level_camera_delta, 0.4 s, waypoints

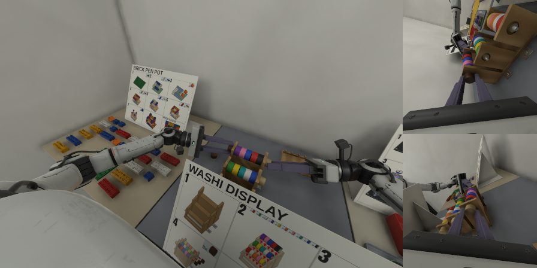R 259 407 313, -91 28 31, 42 59 70, 31. L 117 405 404, 98 18 -8, -19 93 -32, 31. Base. Camera 514, 0 63 77, 100 0 0

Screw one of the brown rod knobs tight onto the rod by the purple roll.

R501499502509501495512 L499500501493501504512 B500500500
